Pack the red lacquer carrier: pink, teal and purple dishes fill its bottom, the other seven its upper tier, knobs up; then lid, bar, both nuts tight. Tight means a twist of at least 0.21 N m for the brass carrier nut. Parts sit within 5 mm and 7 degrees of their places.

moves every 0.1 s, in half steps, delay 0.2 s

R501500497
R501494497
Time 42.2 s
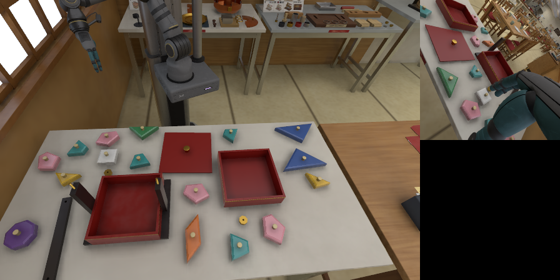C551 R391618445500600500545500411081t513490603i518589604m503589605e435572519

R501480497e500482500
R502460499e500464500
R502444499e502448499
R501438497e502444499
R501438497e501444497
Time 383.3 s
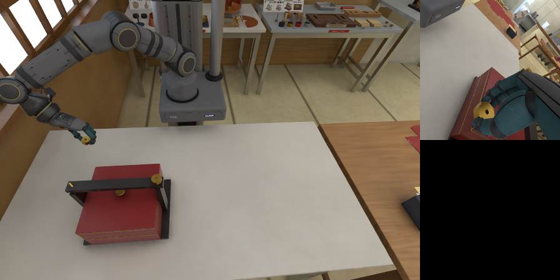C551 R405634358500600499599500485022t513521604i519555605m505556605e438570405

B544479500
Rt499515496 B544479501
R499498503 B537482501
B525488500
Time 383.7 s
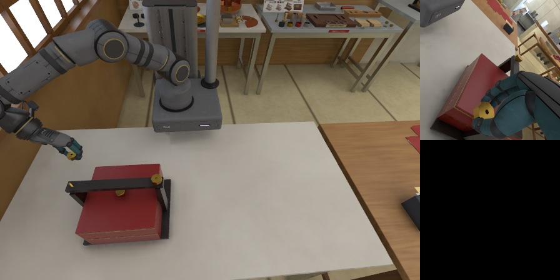C551 R399635338500600500599500485022t513521604i519555605m505556605e432570387

Rt499513497i500496499m500493497 B511495500
Rt499510497i500497499
hold
Rm500493498
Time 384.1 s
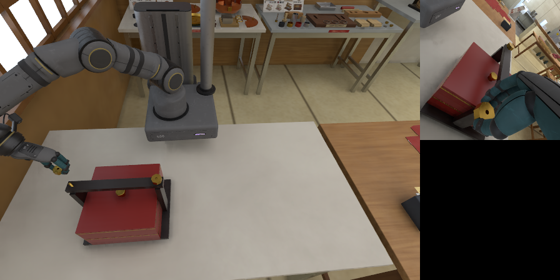C551 R396634332500600500599500485022t512521604i520555605m505556605e429570381

Rt500511498m500494498
hold
hold
hold
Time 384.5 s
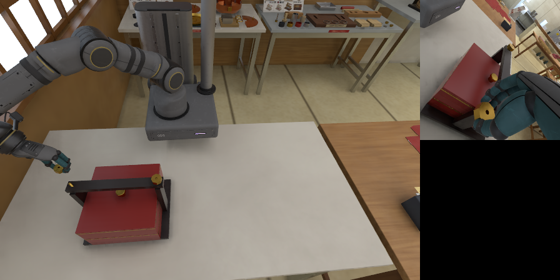C551 R397634332500600500599500485022t512521604i520555605m505556606e429570381

R516480487500494500500
R530462472500490500500
R546454454500484500500
R554458445500482500500t501511497
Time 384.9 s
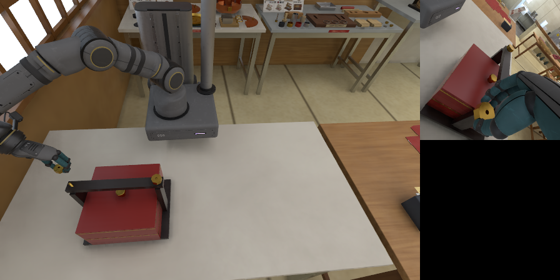C551 R398633331500600500599500487022t512521604i520555605m505556606e429570381

R550478445500484500500t502512497i499496499m500492497
R539496456500488500500t502514496i499495499
R523504471500492500500t501515496i499494499m500491497
hold
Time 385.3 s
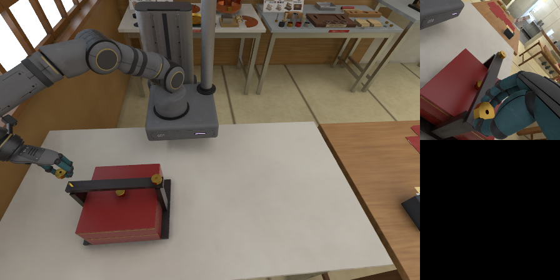C551 R406627322500600500600500496022t513521604i520555605m506556605e433571377

Ri499494498
Rm499491496
hold
hold
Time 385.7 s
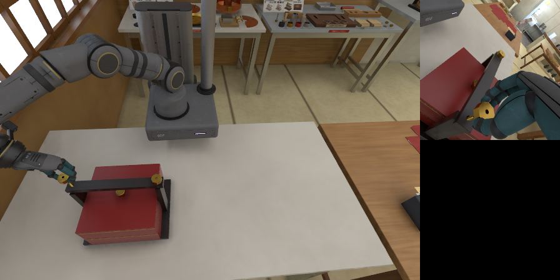C551 R408628320500600500600500498022t513521604i520555605m506556605e433572375

R500502500
R502506499502500499500
R503510501
R503512501
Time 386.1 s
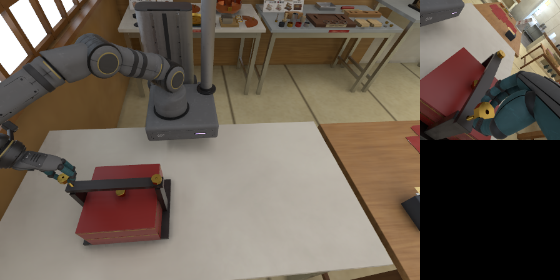C551 R408628320500600500600500498022t513521604i520555605m505556605e433572375

R501514502
R500514500
R500514500
R500512500
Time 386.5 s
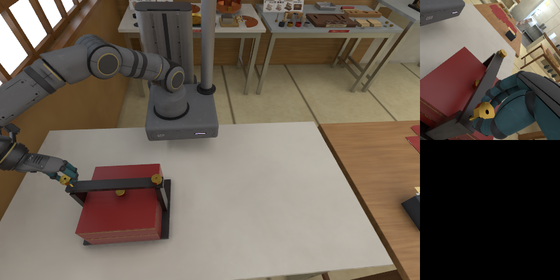C551 R408630320500600501600500498022t513521604i520555605m505556605e433572375

R500512500
R500512500
R500514500t500512497i499495499m500492498
R500514500t500510497i499497499m500494498
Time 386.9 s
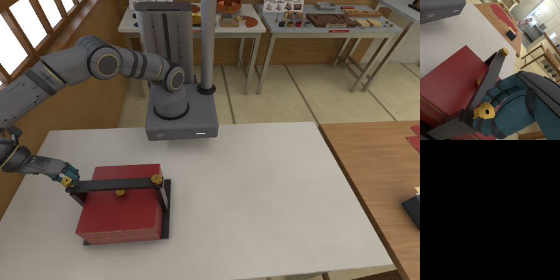C551 R408632320500600501600500498022t513521604i520555605m505556605e432573375

R500514500
hold
Rt500510498i500496499
Rt500512497i500495499m500493497
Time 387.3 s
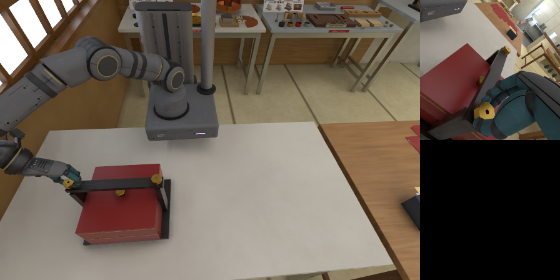C551 R408635320500600501600500498022t513521604i519556605m505556605e432573375

Rt500514497m500492497
Rt501515496i499494499m500491497
R500498500
hold
hold
R500500500
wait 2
R500500500500546500500t501513496i499495498m500492497
R502500499500592500500t500510498i499497499m500493498
R502500499500630500500
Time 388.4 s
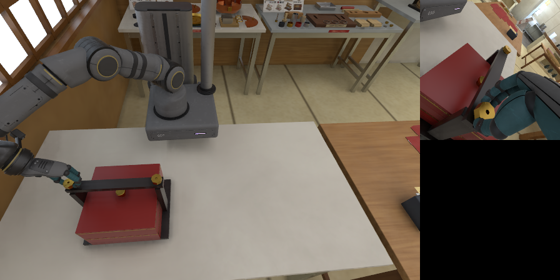C551 R408635320500600501600500497022t512521604i519555605m505556605e432572375

R502500499500642500500
R499500498500646500500t501512497i500496499
R499500498499646498500t501514496i500495498m500492497
R499500498500648500500t501516496i499494499
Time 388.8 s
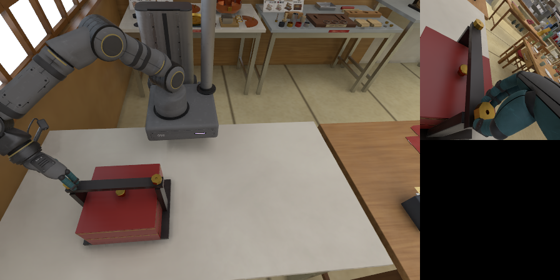C551 R408635320500600500575500434022t512521604i519555605m505556605e441558386

R498500501500644500500
R498500501500630500500i499495499
R498500501498610501500i499494498m500491497
R497500499498596501500e555488509
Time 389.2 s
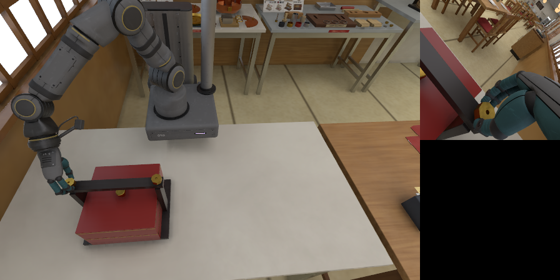C551 R408635320501600501502500400022t512522604i519555605m506557605e453550396

R499502498499590503500
R499502498501588502500
R499502498501586502500
R497502499501592502500
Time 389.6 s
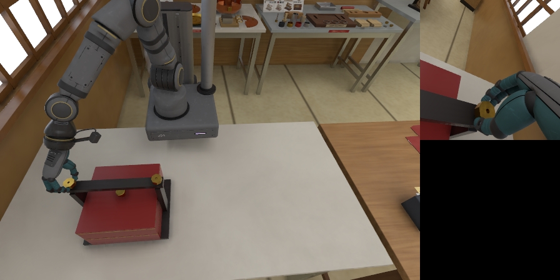C551 R408635320501600500453500412022t512523604i520556605m506557605e459548397

R497500499502610504500
R497498499502628504500
R497498499503642505500e608612386
R497498499503646505500
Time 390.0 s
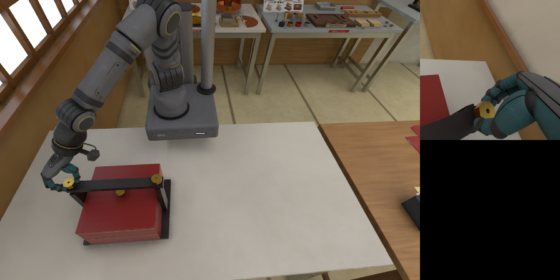C551 R408635320502600499410502456021t513522604i520556605m506557605e480556383

R497500499504648503500
R498502501504648503500
R499502503503648501500
R499502503503630501500
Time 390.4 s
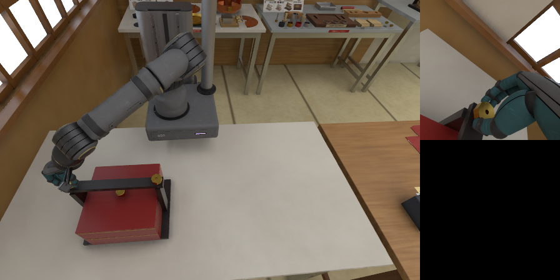C551 R407635320500600498407501536022t512521604i519555605m506556605e486574366

R499502503504586500500t503515496
hold
hold
hold
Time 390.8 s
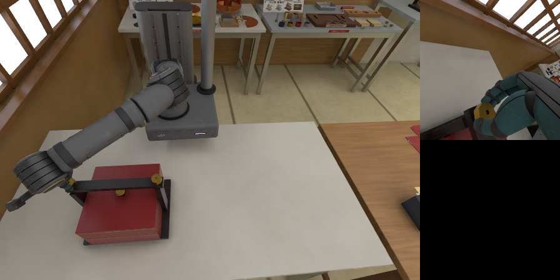C551 R407635320499600499449500586022t512521604i519555605m506556605e475584357

hold
R501500502t501513497i499495499m499493498
R501500502499498498500t500506499i500498500m500497499
R501500502499496498500t500499500i500501500m500501500
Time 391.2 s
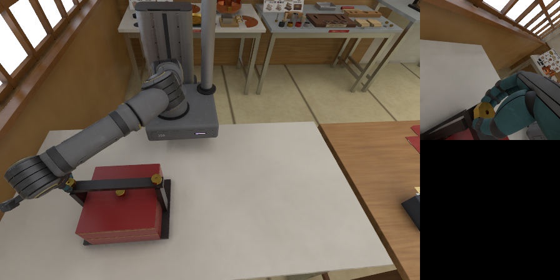C551 R407635320499600500451499587022t513521605i519555605m506556605e474585357

R501502502499488498500t500499500
R501502502500450500500t500499500i500502500m500502500
R502500499500408500500t499498500i500502500m500503500
R502498499500376500500t499496500i500505500m500505500e581430565
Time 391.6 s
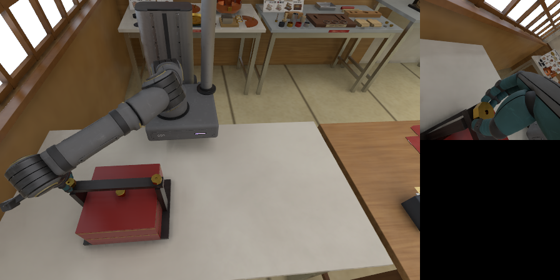C551 R407635320500600500448500585025t514519605i520556605m506557605e477583358

R500498500500360500500t499495500i500506500m500506500
R500498500501354502500t499497500
R500498500501352502500i500503500
R503502501501352502500
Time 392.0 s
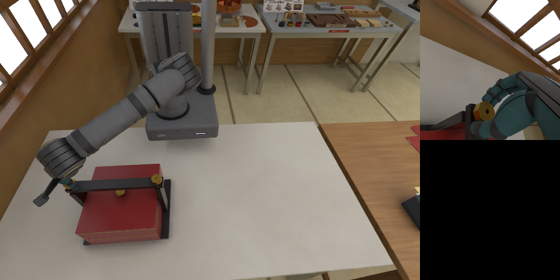C551 R407635320501600500406501534035t513515605i520562605m506563605e487570370

R503504501498356501500m499500500
R502502499498372501500
R501496497496392502500
R500490496496406502500
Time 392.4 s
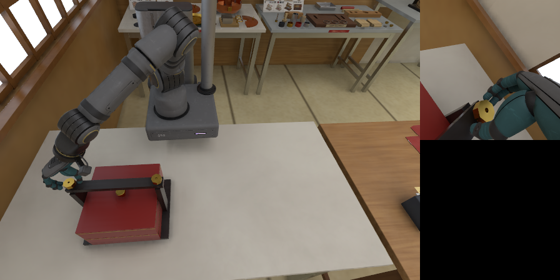C551 R408636320502600502411502454037t513514605i520563605m506564605e474552387

R498488496496412502500
R497488499496412500500t500501500
R496490497496410500500
R498492496496402500500
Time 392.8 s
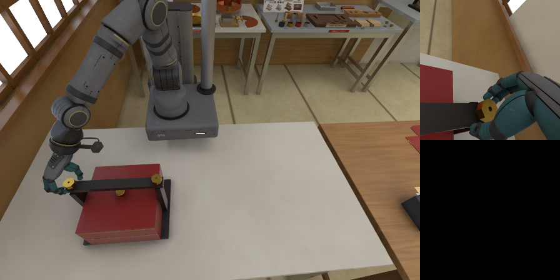C551 R408636320501600502443502418037t513514605i520564605m505564605e461549395

R499494494497386499500
R499494494496368497500e436534453
R498496496496358497500
R497498499496354497500
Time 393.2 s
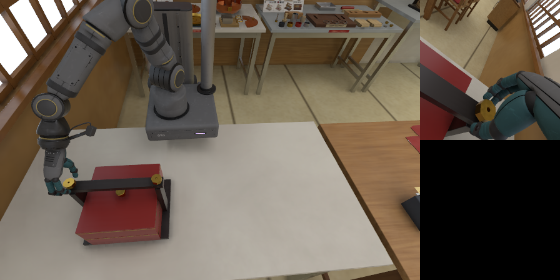C551 R408636320499600502494502400036t513515605i520564605m505564605e453550396

R498498501498354496500
R499500503501354497500
R499500503501354497500
R497500504501372497500
